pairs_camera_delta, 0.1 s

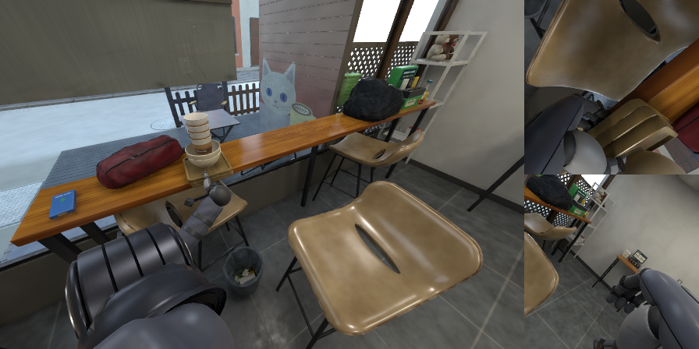R 574 265 131, 29 49 82, 57 -78 26, 46, tips 15 16 124, 21 77 126, 4 77 125, -13 78 122, -27 79 109. L -249 7 774, -43 -71 56, 10 -66 -75, 38, tips 16 -28 123, 21 -81 125, 4 -81 125, -12 -80 121, -27 -78 109. Base. Head 45 38. Camera 1509, 0 -79 -62

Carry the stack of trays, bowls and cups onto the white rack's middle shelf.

R: position x=+0 y=+0 z=+0 grip=-1 thumb thumb_x=+1 thumb_y=+0 thumb_z=+0 index index_x=+0 index_y=+0 index_z=+0 little little_x=+0 little_y=+0 little_z=+0 | L: position x=+2 y=-12 z=-12 rotation rx=+2.2 ry=-0.6 rz=+0.8 grip=-15 thumb thumb_x=+1 thumb_y=-23 thumb_z=-7 index index_x=-1 index_y=+19 index_z=-3 middle middle_x=+0 middle_y=+11 middle_z=-2 ring ring_x=+0 ring_y=+6 ring_z=-1 little little_x=+0 little_y=+1 little_z=+0 | base forward=+0 left=+0 turn_left=+0.0
